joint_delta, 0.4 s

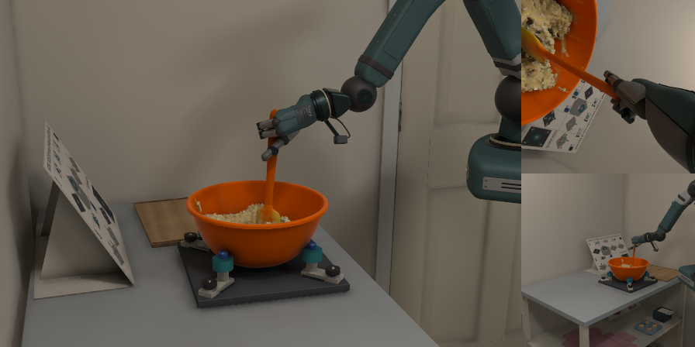R joints -35 22 125 -43 -77, 572 325 281, 94 -5 -33, 6 100 3, 0, tips 64 96 79, 23 46 57, 5 45 53. Torso joints 712. Base. Camera 29 1611 606, 36 -89 -28, -93 -38 0

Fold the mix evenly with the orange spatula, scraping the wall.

R477591339575497500t500499501i500501498m500503499 B500500500
